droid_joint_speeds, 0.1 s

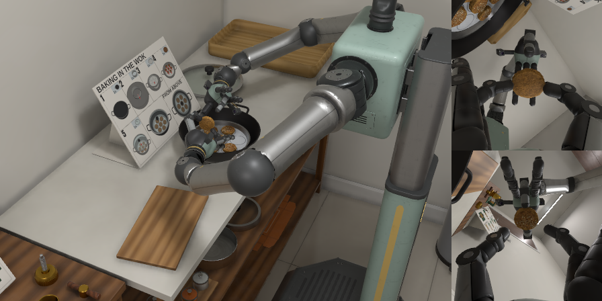R joints 63 29 -85 87 -15 46 11, 488 135 206, -28 96 0, -68 -19 71, 50, tips 0 -35 145, 23 102 129, 0 33 147, -23 102 129. L joints 75 78 -117 112 22 44 -68, 474 185 205, 27 -96 0, 69 20 70, 39, tips 0 32 129, 23 -87 141, 0 -26 131, -23 -83 143. Torso joints 747. Base. Camera -202 1440 1150, 35 -72 -59, -89 -45 1

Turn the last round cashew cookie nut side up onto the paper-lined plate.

[0.13, -0.19, -0.25, 0.01, 0.34, -0.17, 0.22, 0.54, 0.000, -0.030, 0.000, 0.000, 0.000, 0.000, 0.000, 0.030, 0.000, 0.000, 0.000, 0.000, 0.02, 0.02, 0.01, 0.02, -0.03, 0.00, 0.01, 0.81, 0.000, 0.000, 0.000, 0.000, 0.000, 0.000, 0.000, 0.000, 0.000, 0.000, 0.000, 0.000, -0.011, 0.000, 0.000, 0.00]
